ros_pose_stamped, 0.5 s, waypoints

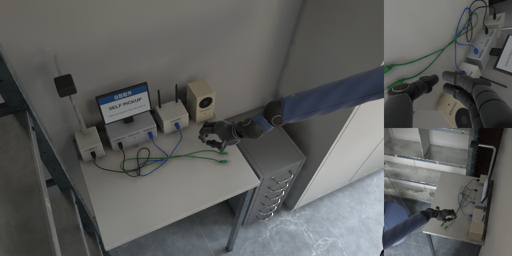R 817 -221 98, 62 31 -72, 59 41 69, 8, tips 0 -32 177, 15 -4 167, -15 -1 171. Base. Camera 166 247 1166, 53 -33 -78, -51 -86 2
pose: {position: {x: 0.8166, y: -0.2215, z: 0.0983}, orientation: {x: 0.445, y: 0.813, z: 0.308, w: 0.214}}
gripper: {position: 0.0077}
thumb: {thumb_x: 0.0000, thumb_y: -0.0324, thumb_z: 0.1766}
index: {index_x: 0.0152, index_y: -0.0039, index_z: 0.1667}
middle: {middle_x: -0.0152, middle_y: -0.0006, middle_z: 0.1708}
base: {forward: 0.0000, left: 0.0000, turn_left: 0.000}

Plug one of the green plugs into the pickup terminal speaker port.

pose: {position: {x: 0.7802, y: -0.2241, z: 0.0814}, orientation: {x: 0.659, y: 0.726, z: 0.117, w: 0.158}}
thumb: {thumb_x: 0.0000, thumb_y: -0.0329, thumb_z: 0.1767}
index: {index_x: 0.0152, index_y: -0.0038, index_z: 0.1665}
middle: {middle_x: -0.0152, middle_y: -0.0007, middle_z: 0.1716}
base: {forward: -0.0001, left: -0.0001, turn_left: -0.001}
